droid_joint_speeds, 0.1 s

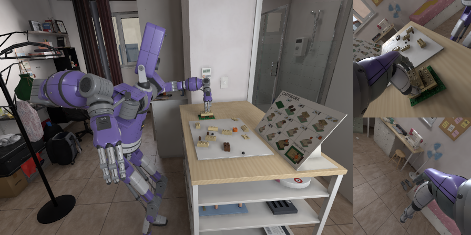R joints 87 142 -52 121 -88 68 -132, 209 -572 266, 0 0 -100, 54 -84 1, 96, tips 15 -12 123, 21 106 124, 4 106 125, -13 107 122. L joints 63 77 -32 83 116 -88 -79, 425 420 71, 0 0 -100, -18 98 0, 57, tips 17 -10 125, 24 -82 125, 6 -82 125, -10 -43 55. Torso joints 435. Base. Camera 457 -927 553, -19 91 -38, 98 18 -6

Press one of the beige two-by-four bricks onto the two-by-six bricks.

[0.00, 0.00, 0.00, 0.00, 0.00, 0.00, 0.01, 0.00, 0.000, 0.000, 0.000, 0.000, 0.000, 0.000, 0.000, 0.000, 0.000, 0.000, 0.000, 0.000, 0.09, 0.03, -0.19, -0.01, 0.05, 0.08, -0.05, 0.56, 0.000, 0.000, 0.000, 0.000, 0.000, 0.000, 0.000, 0.000, 0.000, 0.000, 0.000, 0.000, 0.001, 0.000, 0.000, 0.00]
